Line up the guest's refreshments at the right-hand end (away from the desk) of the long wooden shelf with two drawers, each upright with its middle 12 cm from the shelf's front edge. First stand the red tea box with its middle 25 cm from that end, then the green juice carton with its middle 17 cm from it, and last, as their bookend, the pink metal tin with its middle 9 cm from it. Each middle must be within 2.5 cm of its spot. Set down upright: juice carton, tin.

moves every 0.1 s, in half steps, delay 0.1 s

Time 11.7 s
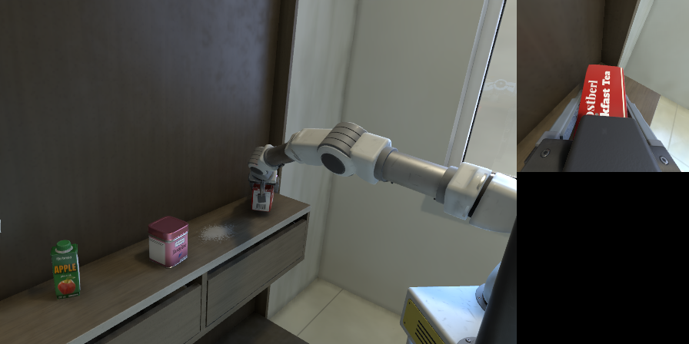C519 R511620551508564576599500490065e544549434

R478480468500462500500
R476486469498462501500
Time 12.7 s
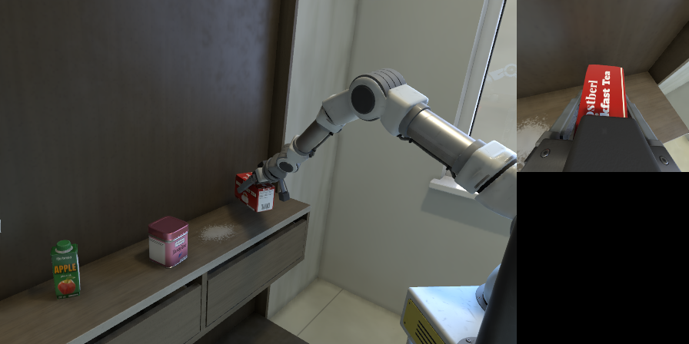C519 R497615535457564564583500556065e555521435

R463508473498460501500
R463514478498464501500
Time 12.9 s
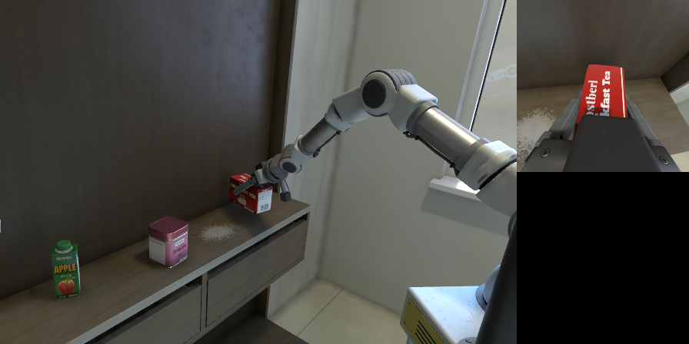C519 R494615532449564557574500567065e562520440

R462516480500472500500
R471518490500484500500
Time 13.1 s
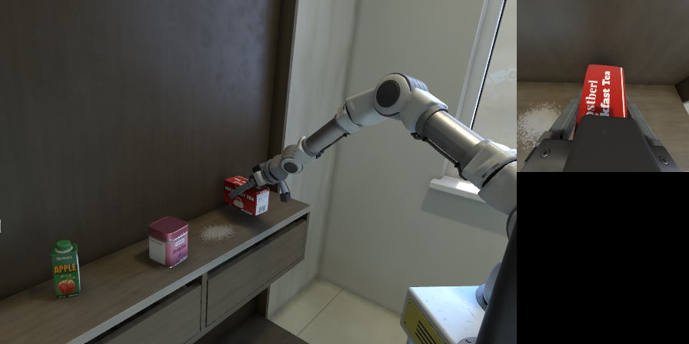C519 R488617529441565549564500577065e575525450

R482518495
R494516501
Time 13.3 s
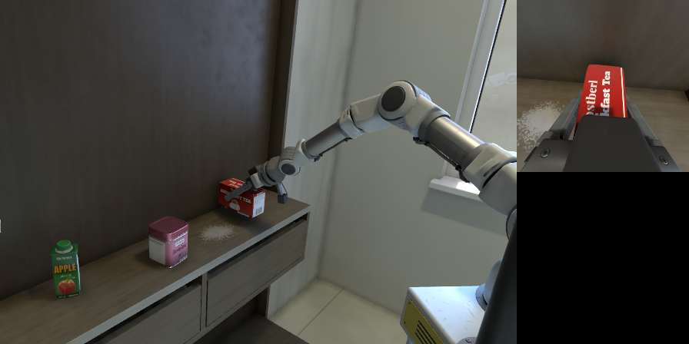C519 R487619529440565547562500578065e576527452

R497510499
hold
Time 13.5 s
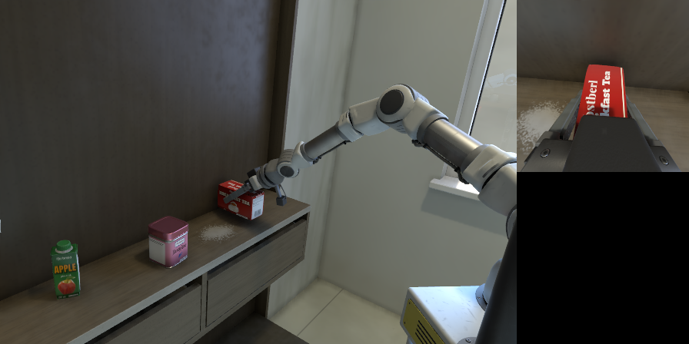C519 R486620529440565547562500579065e576530452

hold
hold
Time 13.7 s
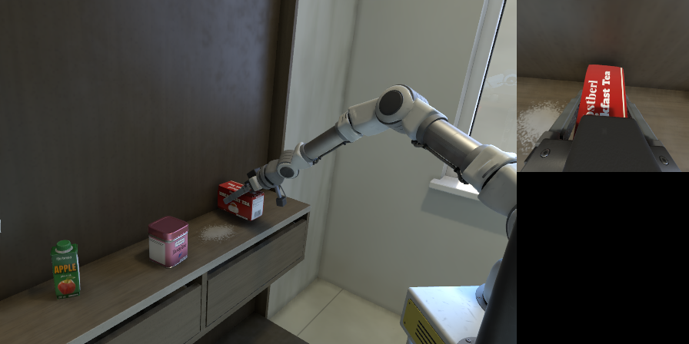C519 R486621529440565547562500578065e576530452

R502514499
R500526500
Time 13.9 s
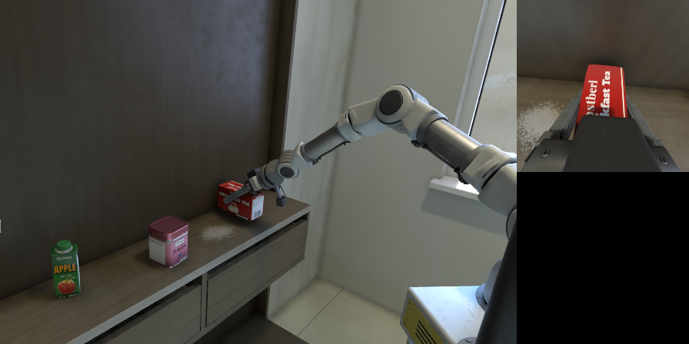C519 R486621529440565547562500578065e576529452

R500528500501498502500
R500520500
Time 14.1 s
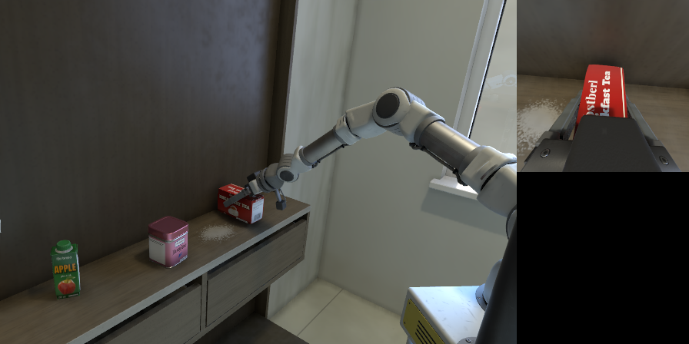C519 R486624529440564547562500579065e574531452

R500510500500500500500
hold
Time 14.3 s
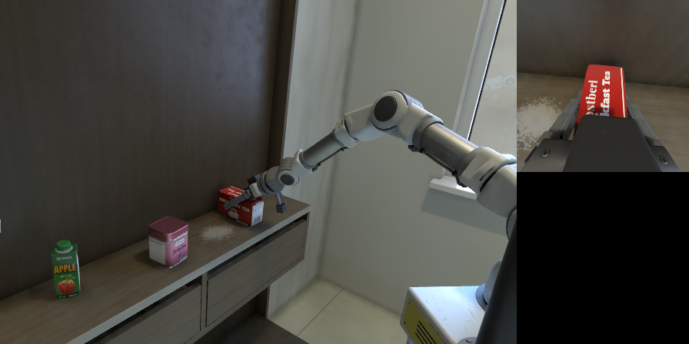C519 R486626529439564547561500579065e574532452

hold
hold
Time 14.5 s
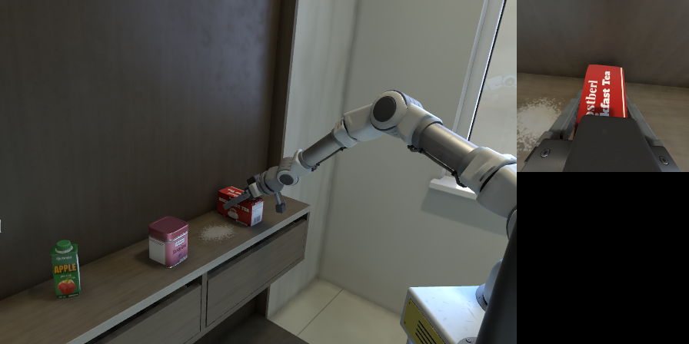C519 R486626529440564547562500579065e573532452

hold
R502504499500500500515
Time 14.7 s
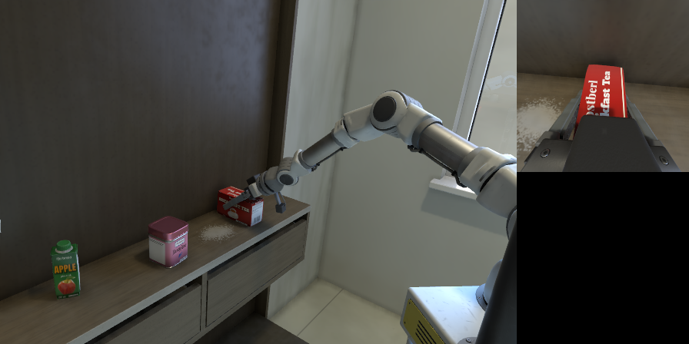C519 R486626529440564547562500579065e573532452

hold
hold
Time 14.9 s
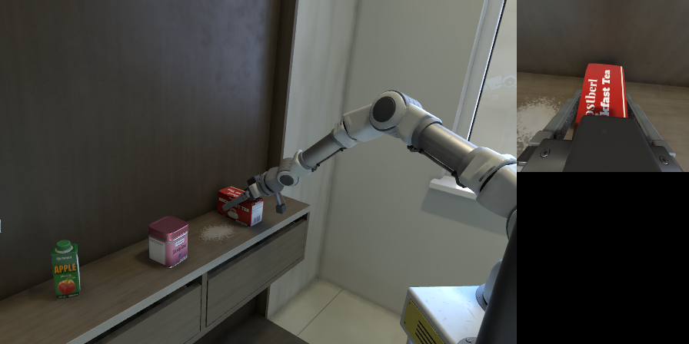C519 R486626529440564547562500579080e573532452

hold
hold
